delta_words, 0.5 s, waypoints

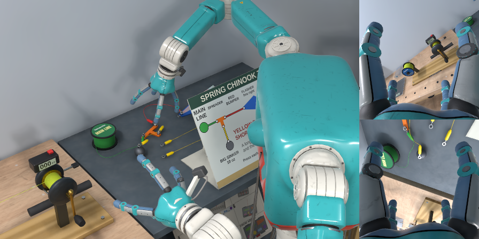R -105 1060 1600, -31 95 5, 8 8 -99, 126, tips 0 -73 124, 73 0 123, 0 73 123, -73 0 123. L -89 827 941, -64 7 76, 76 -5 64, 126, tips 0 73 123, 73 0 123, 0 -73 123, -73 0 123. Base. Camera 1258, -1 57 82, 100 3 0

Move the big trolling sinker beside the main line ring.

done
